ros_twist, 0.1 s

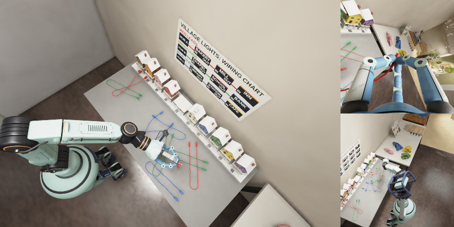R 418 -424 457, 35 -89 -30, -77 -46 44, 4, tips 0 -13 145, 4 3 141, -11 8 145. Base. Camera 320 -430 1247, 27 23 -93, 74 -67 5

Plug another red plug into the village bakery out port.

twist: {linear: {x: 0.009, y: 0.012, z: 0.222}, angular: {x: -0.33, y: -0.07, z: 0.19}}
gripper: {position: 0.000}
thumb: {thumb_x: 0.000, thumb_y: 0.000, thumb_z: 0.000}
index: {index_x: 0.000, index_y: 0.000, index_z: 0.000}
middle: {middle_x: 0.000, middle_y: 0.000, middle_z: 0.000}
cmd_vel: {linear: {x: 0.000, y: 0.000}, angular: {z: 0.00}}
